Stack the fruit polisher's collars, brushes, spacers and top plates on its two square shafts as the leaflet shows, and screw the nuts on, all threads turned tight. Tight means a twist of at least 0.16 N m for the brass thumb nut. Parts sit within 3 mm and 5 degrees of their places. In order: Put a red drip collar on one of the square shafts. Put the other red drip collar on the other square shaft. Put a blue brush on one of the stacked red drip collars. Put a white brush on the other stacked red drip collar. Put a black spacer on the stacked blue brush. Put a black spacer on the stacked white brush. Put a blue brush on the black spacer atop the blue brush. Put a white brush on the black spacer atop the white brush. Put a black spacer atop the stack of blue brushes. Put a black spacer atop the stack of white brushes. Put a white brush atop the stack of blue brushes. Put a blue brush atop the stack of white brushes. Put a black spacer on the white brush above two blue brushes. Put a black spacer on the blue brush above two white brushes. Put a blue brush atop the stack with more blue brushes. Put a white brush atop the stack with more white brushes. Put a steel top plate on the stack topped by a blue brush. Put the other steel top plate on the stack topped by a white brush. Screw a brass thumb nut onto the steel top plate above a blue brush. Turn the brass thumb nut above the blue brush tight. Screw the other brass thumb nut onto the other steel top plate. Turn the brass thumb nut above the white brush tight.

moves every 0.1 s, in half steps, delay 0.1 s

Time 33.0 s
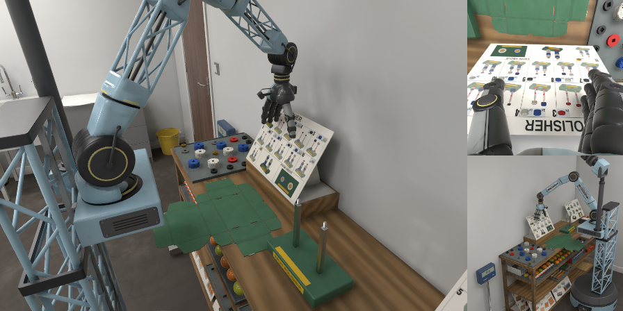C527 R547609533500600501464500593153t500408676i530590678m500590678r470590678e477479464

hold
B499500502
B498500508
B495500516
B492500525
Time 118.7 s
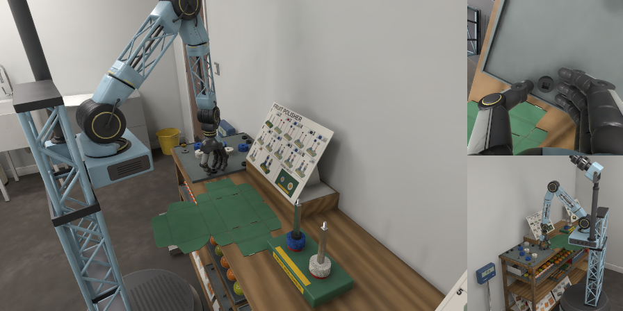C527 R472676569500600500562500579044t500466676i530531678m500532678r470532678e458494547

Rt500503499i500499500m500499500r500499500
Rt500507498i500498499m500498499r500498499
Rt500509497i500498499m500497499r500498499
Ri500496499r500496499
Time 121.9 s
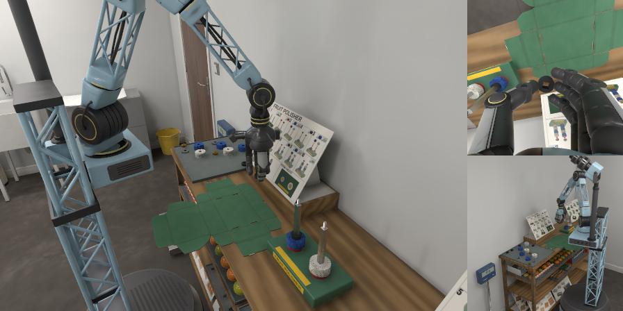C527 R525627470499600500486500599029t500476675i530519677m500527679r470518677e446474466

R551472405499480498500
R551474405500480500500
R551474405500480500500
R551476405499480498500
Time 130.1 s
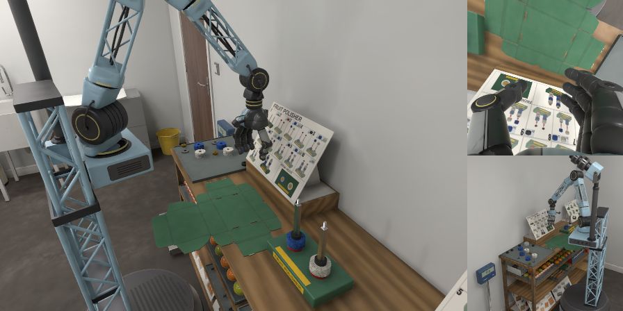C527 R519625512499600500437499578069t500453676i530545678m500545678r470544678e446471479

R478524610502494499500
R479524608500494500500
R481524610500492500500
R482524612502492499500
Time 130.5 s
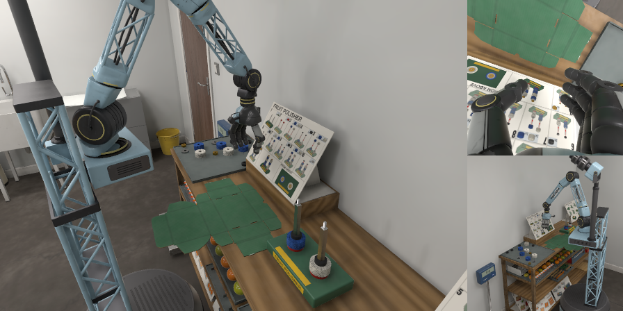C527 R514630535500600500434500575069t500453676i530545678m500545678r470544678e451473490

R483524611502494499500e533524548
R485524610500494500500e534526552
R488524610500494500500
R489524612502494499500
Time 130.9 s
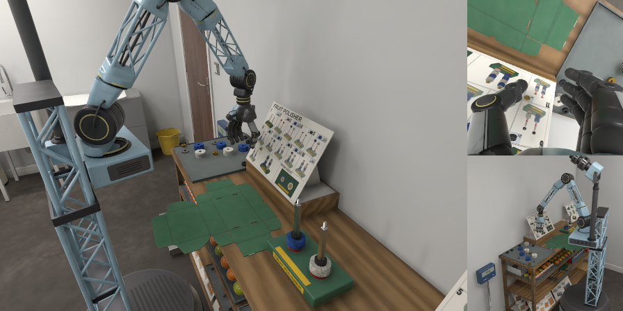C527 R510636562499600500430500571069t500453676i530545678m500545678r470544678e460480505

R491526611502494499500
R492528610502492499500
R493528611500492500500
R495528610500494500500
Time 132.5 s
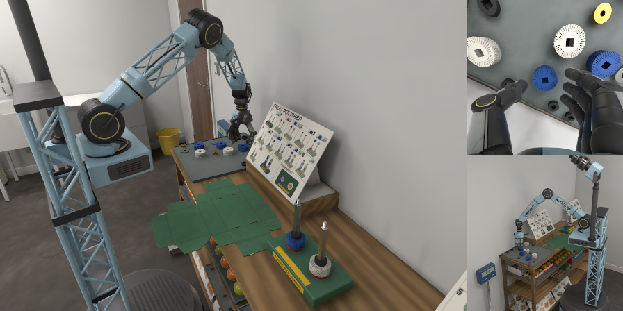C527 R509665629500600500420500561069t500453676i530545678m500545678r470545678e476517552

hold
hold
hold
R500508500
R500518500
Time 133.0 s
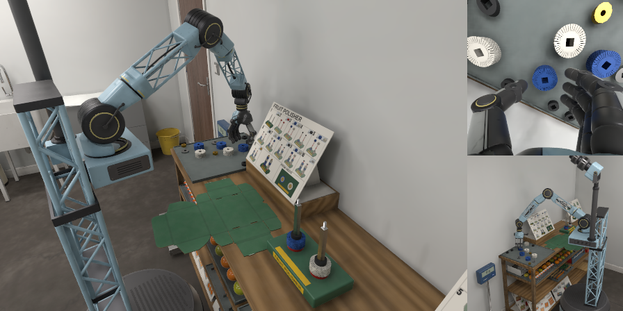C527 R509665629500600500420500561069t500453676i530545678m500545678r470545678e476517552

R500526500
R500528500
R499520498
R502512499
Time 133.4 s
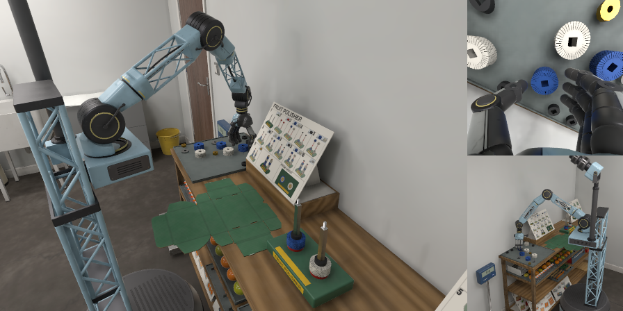C527 R509670629500600500420500561069t500453676i530545678m500545678r470545678e477520553

R502506499
hold
hold
hold
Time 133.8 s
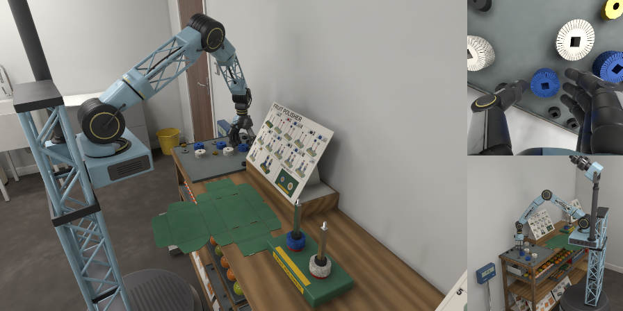C527 R509672629500600500420500561069t500453676i530545678m500545678r470545678e477521554

Rt500504500i500497500m500497500r500497500
Rt500507500i500493500m500493500r500493500
Rt500510500i500490500m500490500r500490500
Rt500505500i500495500m500495500r500495500
Rt500505500i500495500m500495500r500495500
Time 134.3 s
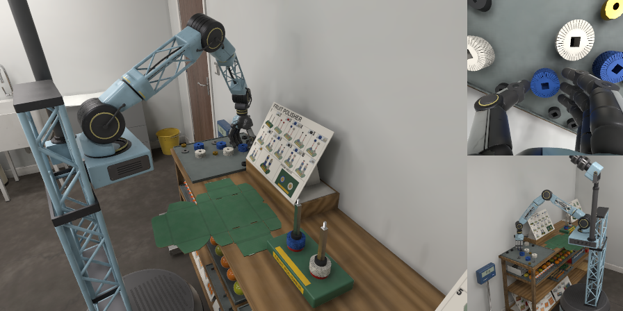C527 R509672629500600500420500561055t500460676i530537678m500538678r470537678e477521554

Rt500502500i500499500m500499500r500499500
Rt500505499i500498500m500497500r500498500
Rt500509498i500497499m500495499r500497499
R500492500t500510498m500494499r500496499
R499476498t500510498i500496499m500492498r500495499
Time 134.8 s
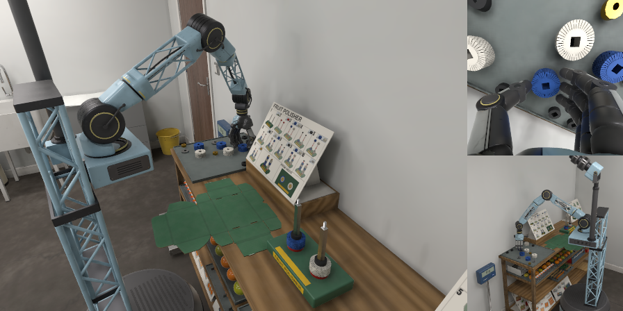C527 R509672629500600500420500561053t500463676i530534677m500539678r470534678e477521554

R499454487500502500500i500497500m500490498
R497434466500506500500i500497500m500489498
R497426440500508500500m500488498r500498500
R499430417500510500500t500508498
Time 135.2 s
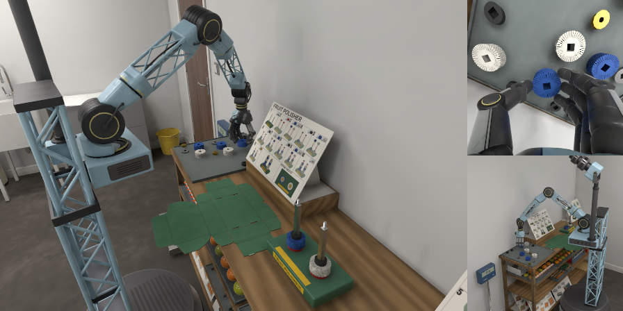C527 R509659622501600500423500563052t500465676i530530677m500540678r470530677e474509546

R498440404499510503500
R499448398499512503500
R502454396498512501500t500507499m500489498
R504456395498510501500
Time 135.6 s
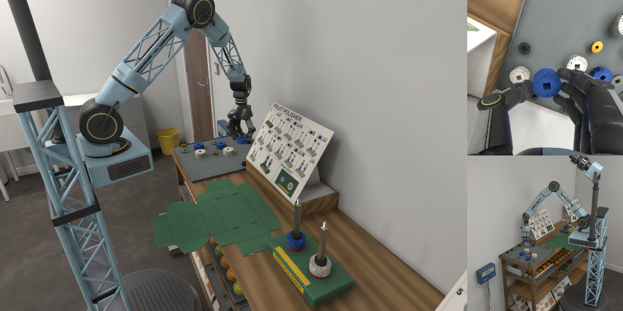C527 R509649604500600501427500569052t500465675i530530677m500540678r470529677e471498535

R506460394498510501500t500506499
R508464390498510501500m500490499r500501500
R508466390499510503500t500505499i500501500m500491499
R509466392499512503500
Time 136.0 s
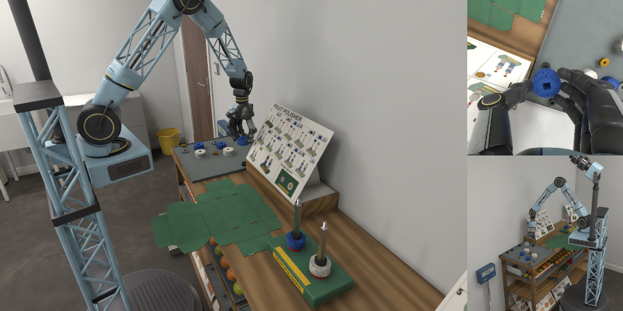C527 R510640578500600501433500575052t500465676i530530677m500540679r470529677e464485516

R512466393498512501500m500490498
R512468393498510501500m500489498
R513470391498510501500
R515472390498510501500
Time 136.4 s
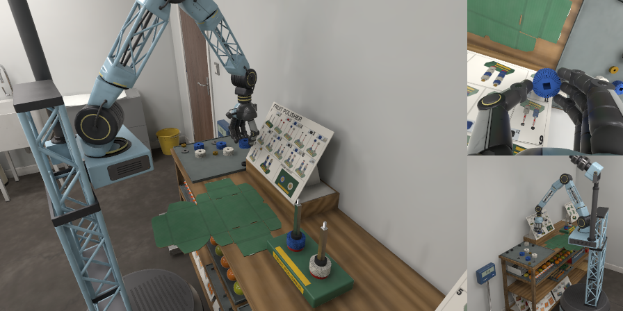C527 R513634558500600500439500579052t500464676i530531677m500540679r470530677e459479506

R516472392500510500500
R517472394500510500500
R519472393498512501500
R521474392498512501500
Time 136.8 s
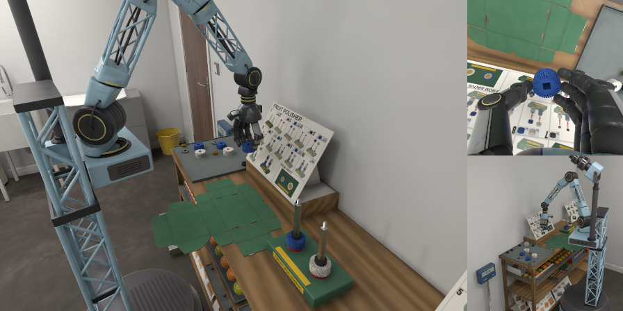C527 R517627532500600500446500584052t500464676i530531677m500540679r470530677e450473491

R519476393498510501500
R521476392498510501500
R523476392500512500500
R526478393500512500500
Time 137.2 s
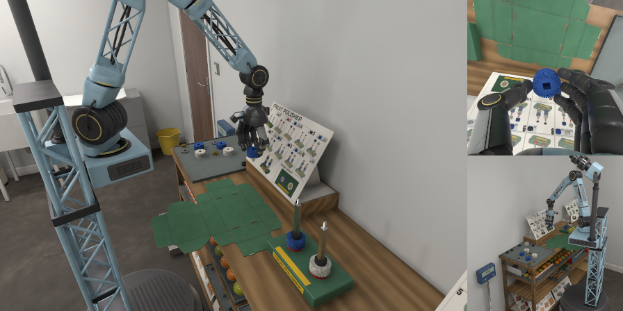C527 R522622509500600501453499588052t500464676i530531677m500540679r470530677e445470481

R526478393498510501500
R529478393498510501500
R530480392500510500500
R530480392499510498500
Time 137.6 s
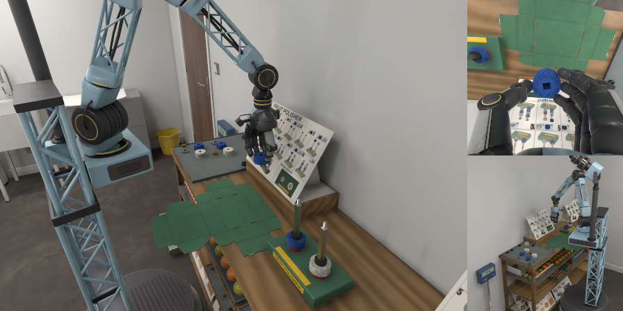C527 R527618489500600501459499591052t500464676i530531677m500540679r470530677e443470475

R530480392497510499500
R534482395498510501500
R537484395500512500500
R539486394499512498500
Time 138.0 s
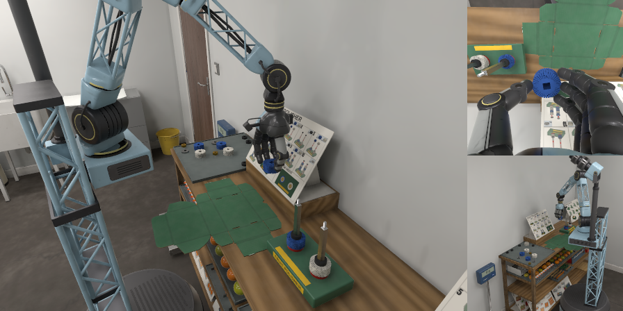C527 R534614467499600501466499594052t500464676i530531677m500540679r470530677e444472467

R537486395499510498500
R541490397498510501500
R540496400498510501500
R539504413499510498500e524530456
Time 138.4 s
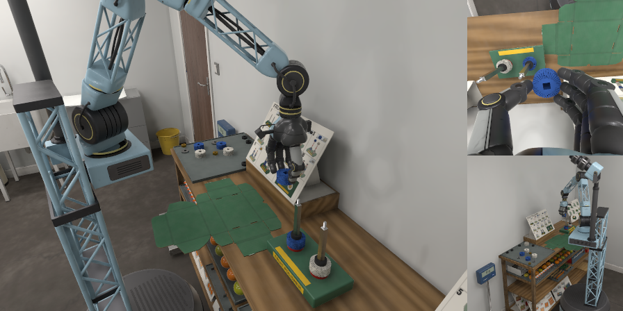C527 R542611444499600501473499596052t500464676i530531677m500540679r470530677e448476459

R530508433
R519514459
R510514482
hold
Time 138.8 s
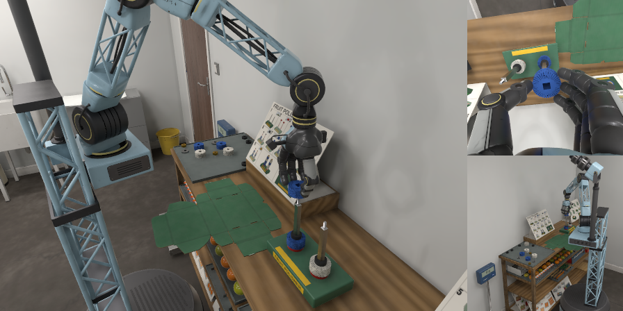C527 R548614432500600501477499597052t500464676i530531677m500540679r470530677e452482451

hold
R499500503500502500500
R501500502
hold
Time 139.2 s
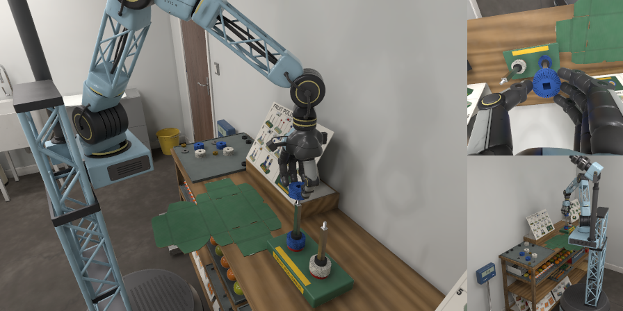C527 R548614432500600500477500597052t500464676i530531677m500540679r470530677e453482451

R499504498
R499516498
R500526500
R500530500
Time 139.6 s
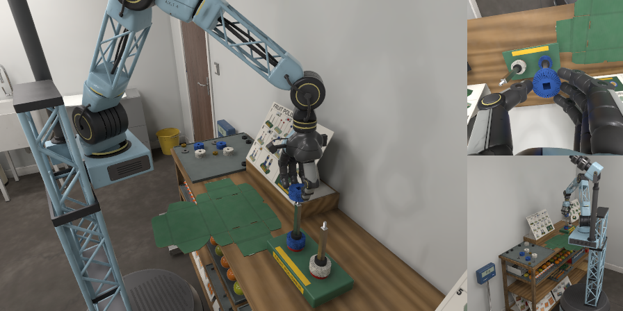C527 R548616431500600500478500597052t500464676i530531677m500540679r470530677e454483450

R500528500
R499524498
R499522498
R500522500
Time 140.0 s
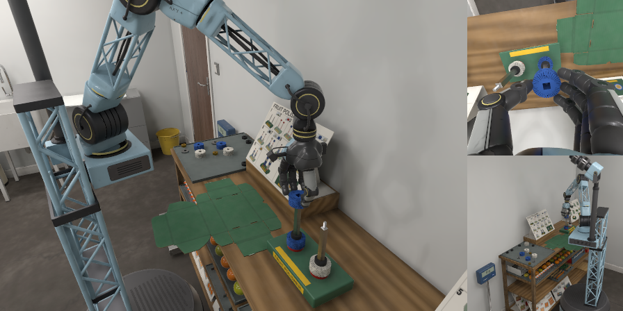C527 R548623431500600500478500597052t500464676i530531677m500540679r470530677e457486449

R500532500
R500552500
R500570500
R500582500
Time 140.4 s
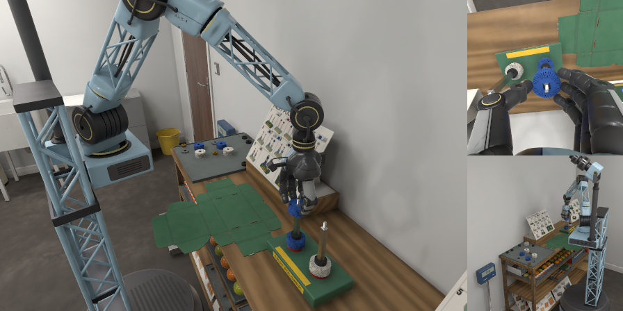C527 R548631431500600500478500597052t500464676i530531677m500539679r470530677e459488448

R500580500
R498572501499500498500
R498554501
R498534501
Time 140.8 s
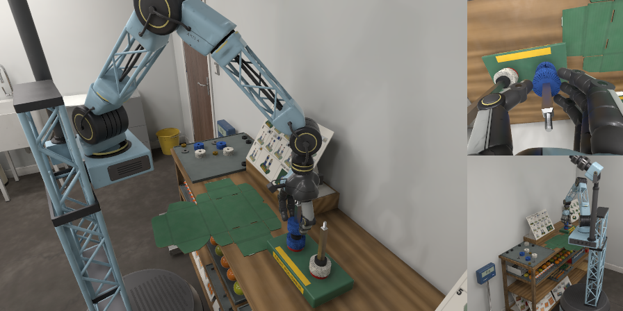C527 R548648431500600500478500597052t500464676i530531677m500539679r470530677e467496445

R500516500
hold
hold
Rt500504499m500491498
R500498500t500501500m500497500
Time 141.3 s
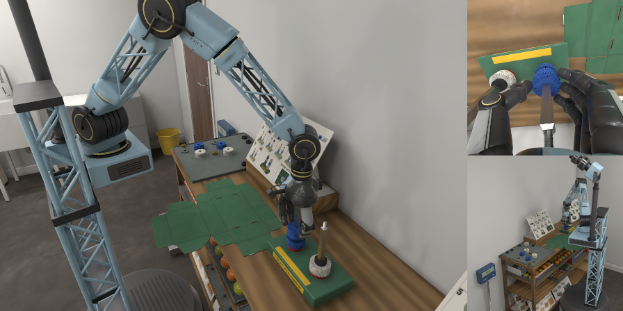C527 R549651431500600500478500597052t500464676i530531677m500539678r470530677e469498444

Rt500499500m500501500
R500496500i500501500r500501500
R500484500t500499500i500502500m500501500r500502500
R494472506500502500500t500499500m500501500
R472466527500508500500t500497500i500504500m500503500r500504500
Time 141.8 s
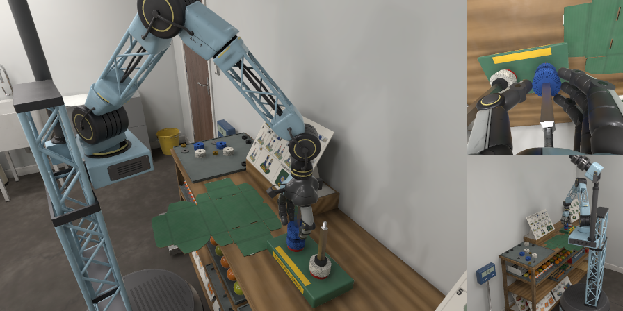C527 R549649431500600500478500597056t500463676i530532677m500541679r470531677e467497445

R450468551500512500500t500492500i500508501m500506500r500509501
R434478571498516501500t500490500i500511501m500508500r500512501
R429488582499518503500t500493500m500505500r500510501
R428494587501520502500i500506500m500501499r500506500
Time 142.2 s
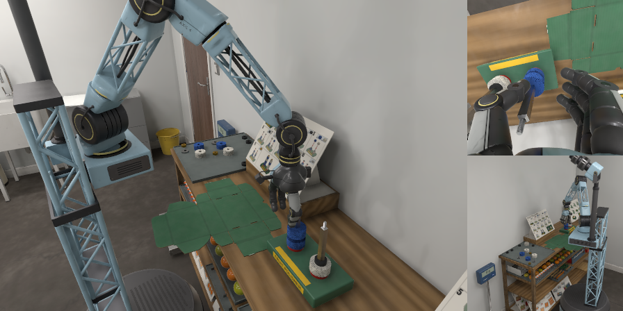C527 R537643443500600500487501599069t500455676i530541678m500547679r470540678e461486455

R429496586501520502500r500503500
R432496589501518502500m500498500
R435498592501518502500m500498500
R438496592500520500500
